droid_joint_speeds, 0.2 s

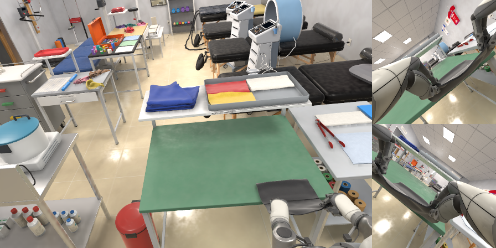R joints 24 35 -80 134 -41 -88 79, 457 -57 95, 55 8 -83, 82 13 56, 0, tips 17 43 134, 27 57 136, 4 54 136, -11 52 132. L joints 19 56 -73 137 -39 -67 87, 466 142 95, 54 -15 -83, -80 22 -56, 0, tips 17 -41 134, 26 -53 135, 3 -51 135, -11 -48 130. Torso joints 683. Base. Camera -148 493 1028, 82 0 -57, -7 -99 -10

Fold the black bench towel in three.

[0.09, -0.03, 0.12, 0.07, 0.32, -0.08, -0.11, 1.00, 0.000, 0.000, 0.000, 0.000, 0.000, 0.000, 0.000, 0.000, 0.000, 0.000, 0.000, 0.000, 0.14, -0.01, 0.04, 0.08, 0.34, -0.13, -0.11, 1.00, 0.000, 0.000, 0.000, 0.000, 0.000, 0.000, 0.000, 0.000, 0.000, 0.000, 0.000, 0.000, 0.000, 0.000, 0.000, 0.00]
